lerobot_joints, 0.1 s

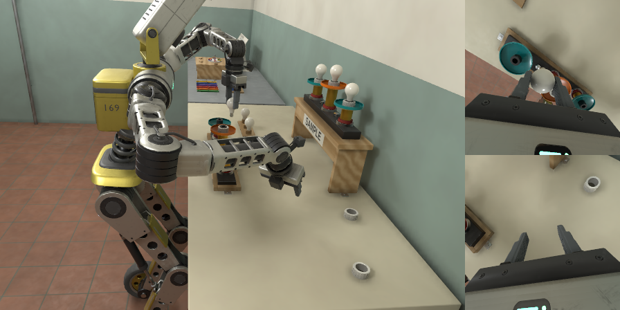R joints 76 84 -82 111 -76 52 -31, 445 -307 106, 38 46 -80, 78 -63 0, 59. L joints 123 49 -105 125 -67 87 97, 335 165 203, 0 1 -100, 41 -91 0, 43. Torso joints 378. Base. Camera 153 -1155 618, 13 89 -43, 99 -12 7
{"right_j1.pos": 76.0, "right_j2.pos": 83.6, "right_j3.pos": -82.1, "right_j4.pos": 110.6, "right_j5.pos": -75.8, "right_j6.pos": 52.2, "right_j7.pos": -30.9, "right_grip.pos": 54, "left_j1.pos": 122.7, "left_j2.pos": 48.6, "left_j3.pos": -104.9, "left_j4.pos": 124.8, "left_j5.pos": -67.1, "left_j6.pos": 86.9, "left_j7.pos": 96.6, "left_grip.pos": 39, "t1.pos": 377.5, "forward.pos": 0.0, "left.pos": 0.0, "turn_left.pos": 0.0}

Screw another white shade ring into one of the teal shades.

{"right_j1.pos": 74.8, "right_j2.pos": 83.8, "right_j3.pos": -82.9, "right_j4.pos": 102.5, "right_j5.pos": -77.2, "right_j6.pos": 47.4, "right_j7.pos": -27.0, "right_grip.pos": 48, "left_j1.pos": 126.7, "left_j2.pos": 37.8, "left_j3.pos": -104.4, "left_j4.pos": 125.7, "left_j5.pos": -61.5, "left_j6.pos": 81.4, "left_j7.pos": 129.4, "left_grip.pos": 34, "t1.pos": 377.3, "forward.pos": 0.1, "left.pos": -0.1, "turn_left.pos": 0.0}
